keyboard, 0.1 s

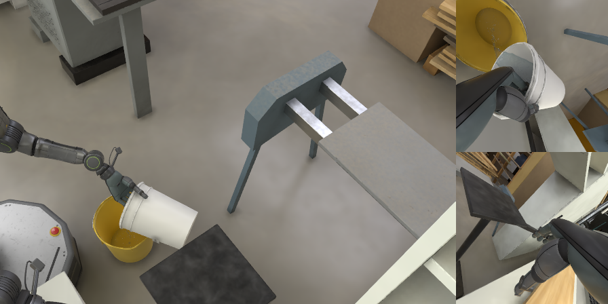R -210 1062 225, 31 93 -22, 93 -34 -14, 114, tips 18 -13 147, 25 124 148, 5 125 149, -15 125 145, -33 123 122. L -233 1627 898, 86 -3 -52, -2 -100 1, 0, tips 18 -47 147, 26 -63 149, 6 -62 149, -15 -61 144, -33 -72 129. Camera 2131, 5 82 57, 100 -6 0

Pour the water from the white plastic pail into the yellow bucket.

L> a3 r1 w2 l1
